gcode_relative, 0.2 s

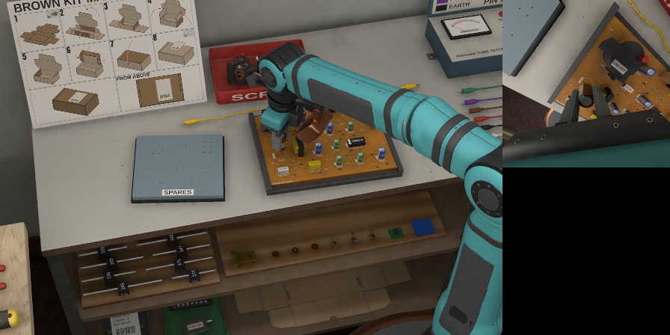R 523 290 873, 0 0 -100, 78 -63 0, 25. Camera -687 559 2287, 62 -10 -77, -16 -99 1

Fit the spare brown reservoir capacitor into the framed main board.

G91 G1 X0.1 Y0.1 Z-11.4 A0.0 B0.0 C0.0 S0.0
